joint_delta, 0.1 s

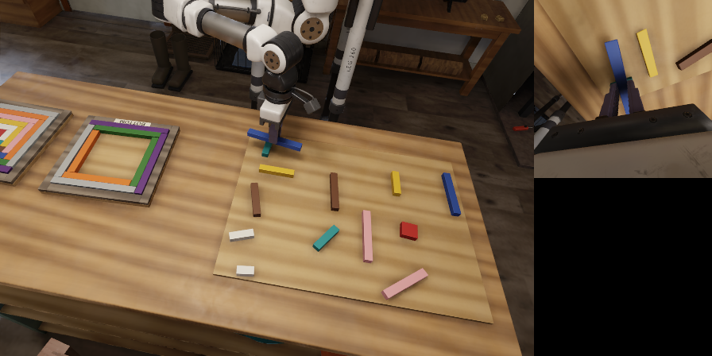R joints 77 97 -78 138 -77 91 -17, 553 -32 79, 1 2 -100, 98 -18 0, 16. Torso joints 577. Base. Camera 1125 13 641, -61 -6 -79, -17 98 6

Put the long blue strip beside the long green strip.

R574484505472493522378492 B500500500
